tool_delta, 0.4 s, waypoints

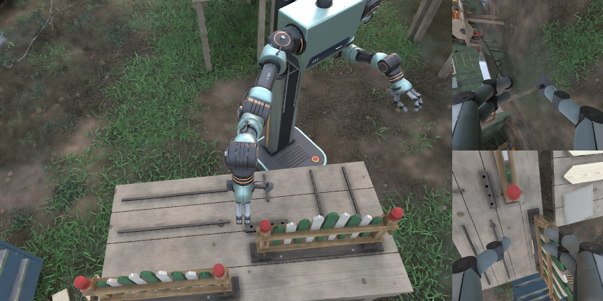R -13 867 367, -3 97 -22, -3 -22 -97, 48, tips 0 -33 146, 12 32 147, -12 32 146. L 777 1116 954, 46 64 -62, -36 77 52, 48, tips 0 33 145, 12 -32 146, -12 -32 146. Base. Camera 1323, -6 82 56, 100 8 0

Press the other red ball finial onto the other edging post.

done
